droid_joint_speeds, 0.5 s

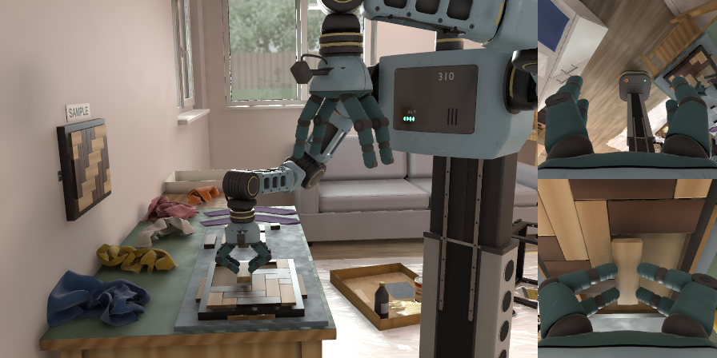R joints 7 33 -15 99 34 -97 58, 424 -302 47, 0 0 -100, 76 -65 0, 20, tips 19 -18 108, 19 18 109, -19 18 109, -19 -18 109. L joints 104 20 -87 64 -82 102 -44, 560 109 396, 0 0 -100, 0 -100 0, 112, tips 19 66 131, 19 -66 131, -19 -66 131, -19 66 131. Torso joints 817. Camera 1074 537 491, -65 -74 -20, -75 66 -2

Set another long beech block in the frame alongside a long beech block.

[0.00, -0.03, -0.03, -0.06, -0.03, 0.06, -0.01, 0.95, 0.000, 0.000, 0.000, 0.000, 0.000, 0.000, 0.000, 0.000, 0.000, 0.000, 0.000, 0.000, 0.00, 0.00, 0.00, 0.00, 0.00, 0.00, 0.00, 0.00, 0.000, 0.000, 0.000, 0.000, 0.000, 0.000, 0.000, 0.000, 0.000, 0.000, 0.000, 0.000, 0.000]
